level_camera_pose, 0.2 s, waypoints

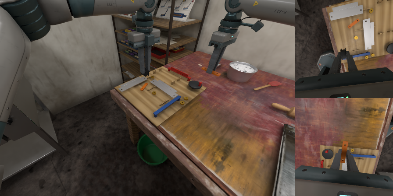R 308 277 508, 0 100 0, -80 0 -61, 19. L -12 276 509, 0 100 0, 80 0 60, 20. Base. Head 0 42. Camera 516, 0 67 74, 100 0 0
R577569377500600500420500439019 L497569377500600500580500560020 B500500500 E500500

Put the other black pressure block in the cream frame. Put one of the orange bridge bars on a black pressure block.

R577569377500600500420500439000 L497569377500600500580500560000 E499500
